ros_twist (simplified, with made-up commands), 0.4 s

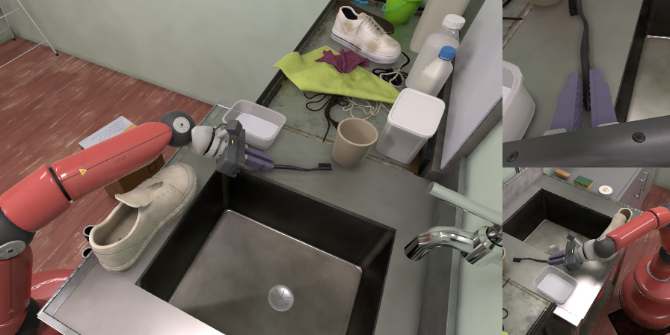R 724 75 15, 83 -29 -48, -33 -94 0, 9. Camera 517 -351 594, 23 58 -78, 94 -33 3

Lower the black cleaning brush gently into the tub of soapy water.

twist: {linear: {x: -0.002, y: 0.002, z: 0.021}, angular: {x: 0.00, y: 0.00, z: 0.00}}
gripper: {position: 0.000}
